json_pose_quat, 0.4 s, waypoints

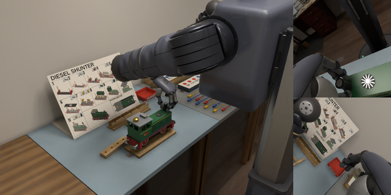R 439 -300 332, 0 0 -100, 94 34 0, 78, tips 15 0 124, 24 93 126, 7 93 126, -10 40 66, -21 39 59. L 398 -105 137, -1 0 -100, 97 22 -1, 17, tips 16 -30 124, 25 -62 126, 6 -62 125, -11 -43 56, -22 -42 51. Base. Camera -257 766 774, 58 -66 -48, -75 -66 0
{"right": {"position": [0.439, -0.300, 0.332], "rotation": [0.002, -0.575, -0.818, 0.000], "gripper": 0.078, "thumb": [0.015, 0.000, 0.124], "index": [0.024, 0.093, 0.126], "middle": [0.007, 0.093, 0.126], "ring": [-0.010, 0.040, 0.066], "little": [-0.021, 0.039, 0.059]}, "left": {"position": [0.398, -0.105, 0.137], "rotation": [0.005, -0.623, -0.782, 0.002], "gripper": 0.017, "thumb": [0.016, -0.030, 0.124], "index": [0.025, -0.062, 0.126], "middle": [0.006, -0.062, 0.125], "ring": [-0.011, -0.043, 0.056], "little": [-0.022, -0.042, 0.051]}, "base": [0.000, 0.000, 0.000]}

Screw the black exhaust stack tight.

{"right": {"position": [0.439, -0.300, 0.333], "ring": [-0.010, 0.040, 0.065]}, "left": {"position": [0.396, -0.104, 0.138], "rotation": [0.005, -0.320, -0.947, 0.009], "gripper": 0.027, "thumb": [0.016, -0.027, 0.124], "index": [0.024, -0.069, 0.125], "middle": [0.006, -0.068, 0.125], "ring": [-0.010, -0.041, 0.061], "little": [-0.022, -0.041, 0.055]}}
